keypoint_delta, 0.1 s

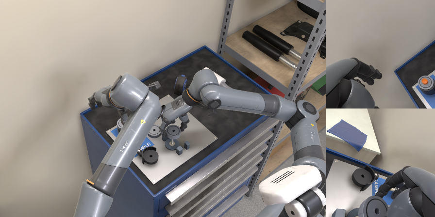R 67 1017 782, -1 100 0, -97 -1 -25, 32, tips 17 11 124, 26 75 125, 6 45 63, -14 43 56. L -116 834 697, 0 100 0, 65 0 -76, 96, tips 17 13 122, 29 -106 123, 6 -107 125, -18 -107 121. Base. Camera 1100, 3 76 65, 100 -4 0

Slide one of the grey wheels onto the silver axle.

R500502497486499497515499504t503521498i498479495m500500500r500500500 L500500500 B500500500
